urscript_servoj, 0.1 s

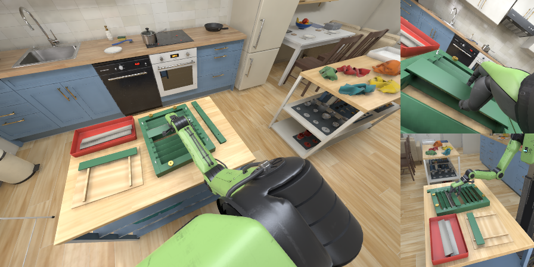R joints 21 5 85 -53 8, 658 -204 60, 29 0 -96, 95 -12 29, 26, tips 15 19 124, 15 74 125, 7 45 63, -10 43 56. Torso joints 777. Base. Head -35 52. Camera 112 -43 675, 51 -35 -79, -57 -82 0
servoj([0.3704, 0.0900, 1.4823, -0.9191, 0.1436])
rq_move(186)
set_thumb([0.015, 0.019, 0.124])
set_index([0.015, 0.074, 0.125])
set_middle([0.007, 0.045, 0.063])
set_ring([-0.010, 0.043, 0.056])
set_torso([0.777])
set_base([0.000, 0.000, 0.0000])
set_head([-0.6093, 0.9061])

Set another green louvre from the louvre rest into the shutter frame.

servoj([0.3675, 0.0929, 1.4861, -0.9125, 0.1421])
rq_move(226)
set_thumb([0.015, 0.030, 0.122])
set_index([0.016, 0.062, 0.123])
set_base([0.000, 0.000, 0.0006])
set_head([-0.6082, 0.9060])
